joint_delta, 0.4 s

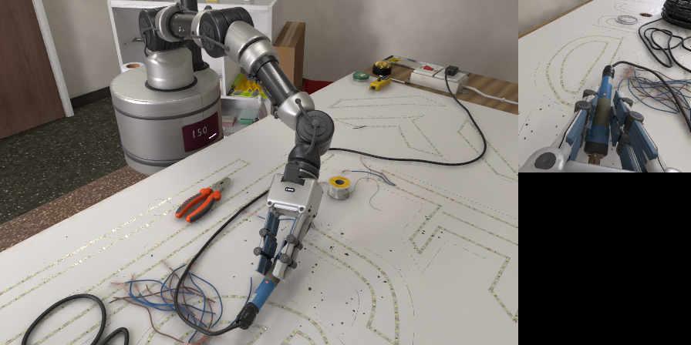R joints 13 74 45 -68 49 -69, 739 -345 63, 28 -78 -56, -96 -23 -16, 25. Torso joints 36. Camera 1053 -728 585, -56 62 -56, 74 67 -1

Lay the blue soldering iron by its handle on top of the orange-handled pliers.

R501384623495498508489
